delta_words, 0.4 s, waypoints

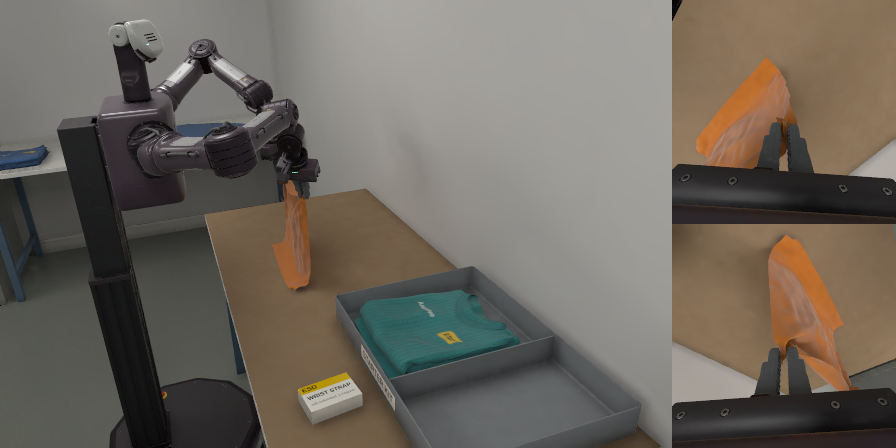R -120 545 1463, 7 91 41, -96 -4 27, 8. L -212 578 1744, 11 99 3, 59 -9 80, 7. Base. Camera 1645, -2 40 92, 100 5 0

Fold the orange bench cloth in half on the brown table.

R right 36 down 26 away 12 tipaway 1 cw 1 tipright 1 close 4 L right 36 down 27 away 12 tipright 1 open 1 B500500500
